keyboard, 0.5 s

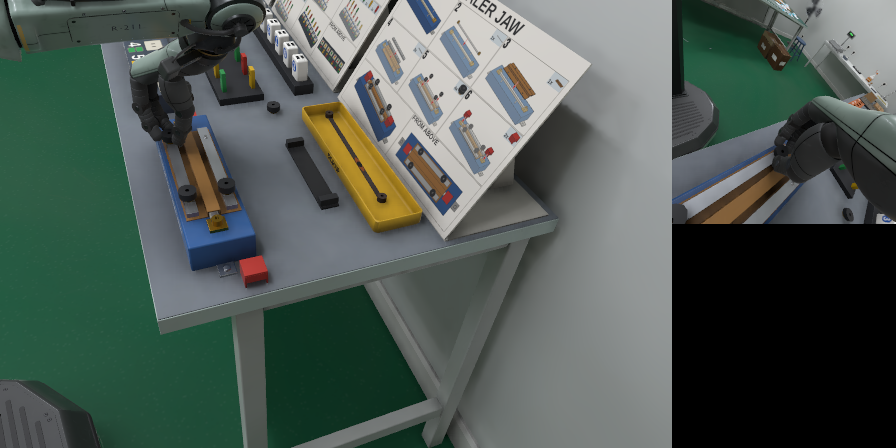R -219 484 711, 0 100 0, -82 0 57, 14, tips 20 40 148, 31 74 150, 8 73 149, -13 49 76. Base. Camera 1361, 5 68 73, 100 -7 0

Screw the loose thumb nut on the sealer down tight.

> a2 f1 e48 x14 thumb 0 -1 0 index 0 -1 1 ring 0 1 -4
